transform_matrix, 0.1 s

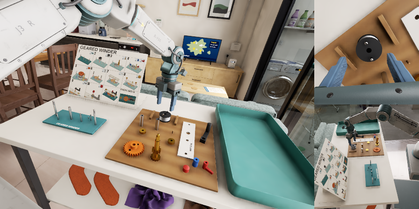R 693 -129 86, -1 1 -100, -36 -93 0, 70. Camera 100 -329 406, 82 33 -46, 42 -90 10
matrix: 0.935 -0.356 -0.008 0.693 -0.356 -0.935 0.007 -0.129 -0.010 -0.004 -1.000 0.086; gripper: 0.070

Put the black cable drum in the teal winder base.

matrix: 0.935 -0.356 -0.004 0.697 -0.356 -0.935 0.005 -0.136 -0.006 -0.003 -1.000 0.076
